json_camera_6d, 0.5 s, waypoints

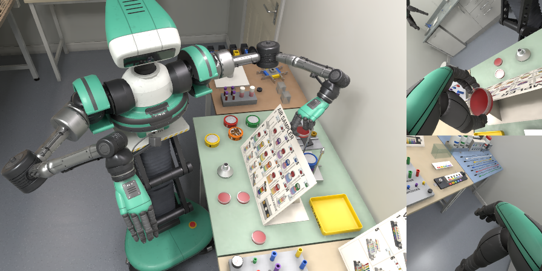R -156 216 870, -2 69 72, 50 63 -59, 96, tips 15 -12 123, 21 106 124, 4 106 125, -13 107 122, -28 104 102. L 373 -22 1224, 3 78 63, 91 -29 31, 48, tips 15 -14 124, 24 -78 125, 6 -77 125, -10 -43 56, -22 -41 51. Base. Camera 1188, 2 -69 -72
{"right": {"position": [-0.156, 0.216, 0.870], "rotation": [0.867, -0.351, 0.354, 0.498, 0.634, -0.592], "gripper": 0.096, "thumb": [0.015, -0.012, 0.123], "index": [0.021, 0.106, 0.124], "middle": [0.004, 0.106, 0.125], "ring": [-0.013, 0.107, 0.122], "little": [-0.028, 0.104, 0.102]}, "left": {"position": [0.373, -0.022, 1.224], "rotation": [-0.418, -0.559, 0.716, 0.908, -0.286, 0.307], "gripper": 0.048, "thumb": [0.015, -0.014, 0.124], "index": [0.024, -0.078, 0.125], "middle": [0.006, -0.077, 0.125], "ring": [-0.010, -0.043, 0.056], "little": [-0.022, -0.041, 0.051]}, "base": [0.000, 0.000, 0.000]}

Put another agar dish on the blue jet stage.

{"right": {"position": [-0.156, 0.216, 0.870], "rotation": [0.867, -0.350, 0.354, 0.498, 0.634, -0.592], "gripper": 0.096, "thumb": [0.015, -0.012, 0.123], "index": [0.021, 0.106, 0.124], "middle": [0.004, 0.106, 0.125], "ring": [-0.013, 0.107, 0.122], "little": [-0.028, 0.104, 0.102]}, "left": {"position": [0.460, -0.024, 1.307], "rotation": [-0.417, -0.563, 0.713, 0.908, -0.292, 0.301], "gripper": 0.033, "thumb": [0.016, -0.028, 0.122], "index": [0.023, -0.070, 0.124], "middle": [0.006, -0.070, 0.124], "ring": [-0.010, -0.043, 0.056], "little": [-0.021, -0.040, 0.052]}, "base": [0.000, 0.000, 0.000]}
